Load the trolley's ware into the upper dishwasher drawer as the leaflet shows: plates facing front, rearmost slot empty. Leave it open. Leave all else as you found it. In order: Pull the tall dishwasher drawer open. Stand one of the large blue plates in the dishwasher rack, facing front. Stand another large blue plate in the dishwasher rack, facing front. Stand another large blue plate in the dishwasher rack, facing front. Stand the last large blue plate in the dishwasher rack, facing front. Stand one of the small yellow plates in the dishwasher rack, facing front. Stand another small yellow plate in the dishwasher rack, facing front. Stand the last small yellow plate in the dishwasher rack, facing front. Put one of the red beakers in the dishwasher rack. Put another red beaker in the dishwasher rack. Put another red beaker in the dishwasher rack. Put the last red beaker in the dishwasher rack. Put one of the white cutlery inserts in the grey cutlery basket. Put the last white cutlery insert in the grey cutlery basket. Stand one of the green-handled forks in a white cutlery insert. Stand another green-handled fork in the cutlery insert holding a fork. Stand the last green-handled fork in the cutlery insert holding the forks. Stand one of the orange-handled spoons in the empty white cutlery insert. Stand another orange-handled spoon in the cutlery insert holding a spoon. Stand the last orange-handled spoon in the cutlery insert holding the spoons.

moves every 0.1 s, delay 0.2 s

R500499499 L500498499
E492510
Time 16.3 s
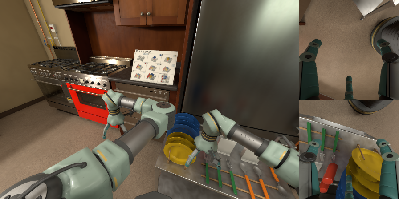C531 R562634333500600500418500558142t500418647i571541647m429541647e597575272 L452631371500600500582500442142t500582647i571459647m429459647e511568334 E535530

E473532
E451557
E440571
E448561
R501498498
hold
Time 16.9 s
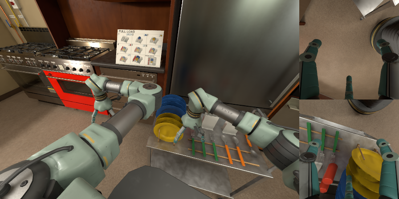C541 R545631343500600500411500545142t500418647i571541647m429541647e589571287 L431627364500600500589500455142t500582647i571459647m429459647e495564335 E527540

hold
hold
hold
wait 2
R511498489t500508500i493496500m507496500 Lt500492500i493504500m507504500
R523496479t500512500i490494500m510494500 Lt500488500i489506500m511506500
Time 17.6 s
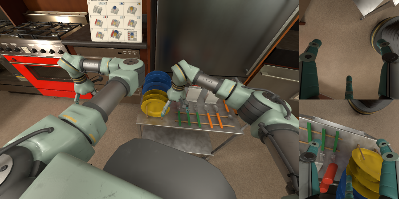C549 R532628349500600500406500535142t500418647i571541647m429541647e582568299 L416624357500600500594500466142t500582647i571459647m429459647e483562336 E520548

R537495469t500511500i490494500m510495500 Lt500489500i490506500m510506500
R543494464t500508499i491495499m509495499 Lt500491500i491505500m509505500
R546494461t500506500i491495500m509495500 Lt500494500i490506500m510506500
R545494461t500505500i491495500m509494500 Lt500495500i490506500m510506500
R545494461t500506500i490494500m510494500 Lt500495500i491506500m509505500
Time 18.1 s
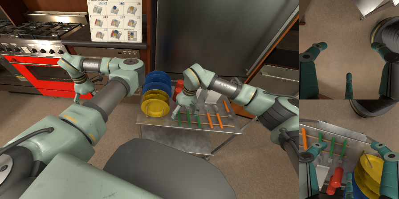C549 R545626338500600500406500535117t500432647i557533647m443533647e595568293 L416624357500600500594500466118t500567647i558467647m442467647e483562336 E520548

R545494461t500507500i490494500m510494500 Lt500493500i490506500m510506500
R546494461t500508500i490494500m510494500 Lt500492500i490506500m510506500
R546494461t500508500i490494500m510494500 Lt500492500i490505500m510506500
R545494461t500508500i490494500m510494500 Lt500492500i490506500m510506500
R545494461t500508500i489494500m511494500 Lt500491500i496502500m504502500
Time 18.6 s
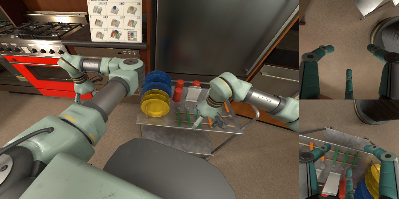C549 R565624321500600500406500535088t500443647i543525647m457525647e616567276 L416624357500600500594500466088t500557647i543476647m457475647e482562336 E520548

R545494461500499500500t500508500i489494500m511494500 L500499499t500491500i495503500m505503500
R545494461t500511500i489494500m511494500 Lt500489500
R545494462t500512500i490494500m511494500 Lt500497500i493504499m507504499
R543494463t500512500i495497500m505497500 Lt500488497i482510494m518510494
R536494469t500512500i496497500m504498500 Lt500496499i496502499m504502499
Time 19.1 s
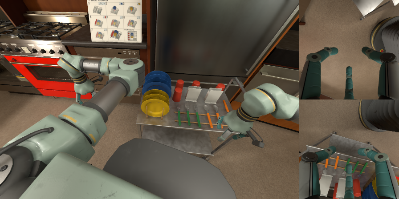C549 R585622304500600501406499534055t500457647i527516647m473516647e632564254 L416624357500600500594500466066t500543647i534480647m466480647e482562336 E520548

R527495476t500512500 Lt500498500i505497501m495497501
R515497486t500507498i489494496m511494496
R507498494t500503500i499500500m501499500
Rt500502500i501501500
hold
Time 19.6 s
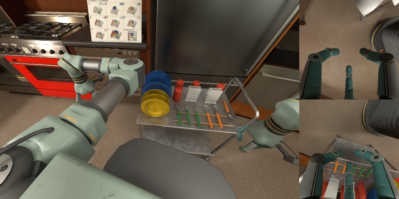C549 R599620293500600501406499534029t500473646i518510645m482511645e639561236 L416623357500600500594500466059t500539646i532481646m468481646e482562336 E520548

hold
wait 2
R498498499 L499498498
R498497499
hold
hold
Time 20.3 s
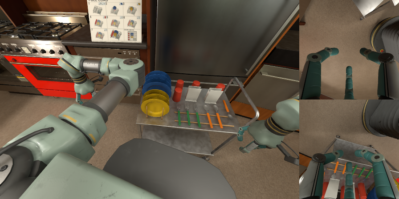C549 R599620293500600500406500534033t500475646i522512646m479512647e639561235 L416623357500600500594500466061t500539646i533481647m467481647e482562336 E520548

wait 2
L498500499
L495501500501500501500
L489504500502500502500
L484507501503501503500e492515501
L477509501503501504500e489521501
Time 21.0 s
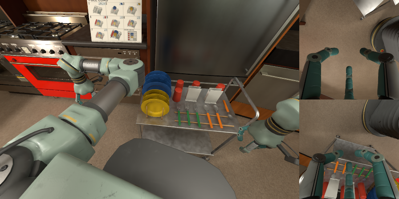C549 R599620293500600500406500534033t500475646i522512646m479512647e639561235 L415624357499600500594501466061t500539646i533481647m467481647e482562336 E520548

L472512501504502506500e485525501
L465513500505502507500e482529500
L460514500505503509500e480535498
L453513499506504511500e475538497
L449513498506505512500e473542494
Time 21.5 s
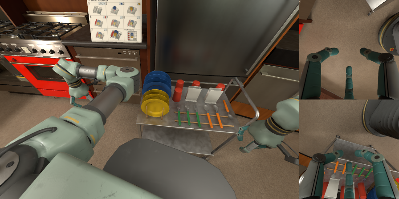C549 R599620293500600500406500534033t500475646i522512646m479512647e639561235 L403629358491599506593510464061t500539646i533481647m467481647e477570337 E520548

L443511497506506514500e469545491
L440509496506507516500e465546488
L437505495506508518500e463547484
L436501493506509519500e461548479
L436498491505510519500e458549474
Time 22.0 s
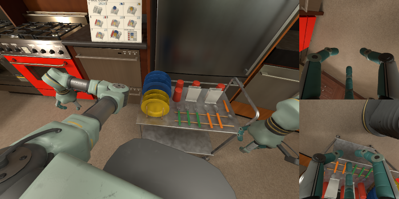C549 R599620293500600500406500534033t500475646i522512646m479512647e640561235 L379634358472595516585532458062t500539646i533481647m467481647e464589334 E520548

L437495490506509520500e456548469
L440492489506508519500e455545465
L444490488506508519500e455542460
L448487487507507517500e454538456
L453485487508507516500e454535453
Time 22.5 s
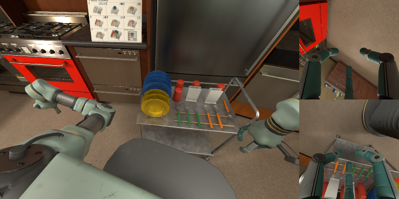C549 R599620293500600500406500534033t500475646i522512646m479512647e640561235 L350633354449581529565558451062t500539646i533481647m467481647e445610323 E520548

L458482487509507514500e453530450
L464480489509507513500e453524448
L469478492508508511500e453518447
L476478495508510509500e454512447
L482478497507512508500e454506448
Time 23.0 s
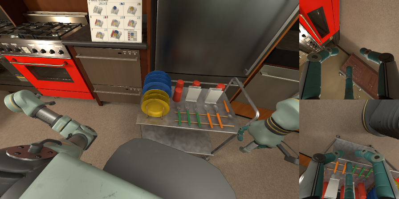C549 R599620293500600500406500534033t500475646i522512646m479512647e640561235 L330625350436563543544577453062t500539646i533481647m467481647e423624302 E520548

L489479499506513506500e456500449
L494480501504513505500e458495451
L500482504503514503500e459490453
L505485504502514501500e461486456
L509489505501514499500e464483460
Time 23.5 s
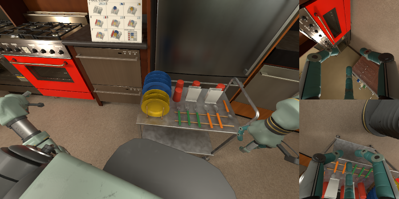C549 R599620293500600500406500534033t500475646i522512646m479512647e640561236 L324616350439552560527584454062t500539646i533481647m467481647e403627279 E520548

L512492505500514498500e467480464
L514495505499513496500e470478468
L517497504498512495500e473477472
L518499503498511495500e475477475
L518501502497510495500e478478479
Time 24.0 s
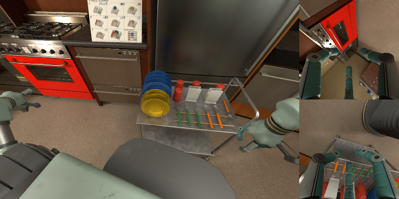C549 R599620293500600500406500534033t500475646i522512646m479512647e640561236 L329612353454553571519584449062t500539646i533481647m467481647e387619261 E520548

L517503501497509495500e481479482
L516503500497508494500e483480486
L515504499497507495500e486482488
L513503498497506495500e488484491
L511503498497505496500e491487494
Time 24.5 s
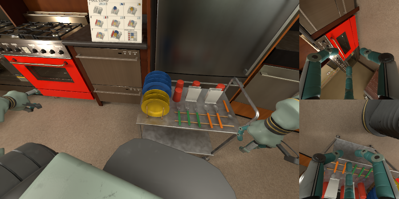C549 R599620293500600500406500534033t500475646i522512646m479512647e640561236 L337614355469560574518580443062t500539646i533481647m467481647e378609252 E520548

L509501499498503497500e493489496
L506501499498502498500
L504500499
hold
hold
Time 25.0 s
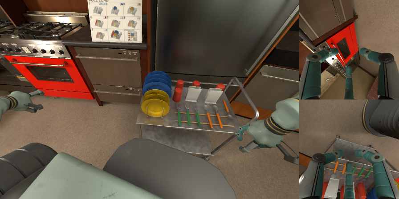C549 R599620293500600500406500534033t500475646i522512646m479512647e640561236 L341616354477564573519577439062t500539646i533481647m467481647e374604249 E520548

hold
hold
hold
L501498499
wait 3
L500497499
R500494499e500495501 L500492499e499494500
R500486499e500487501 L500485499e499486500
R500476499e500478501 L501476499e499477500
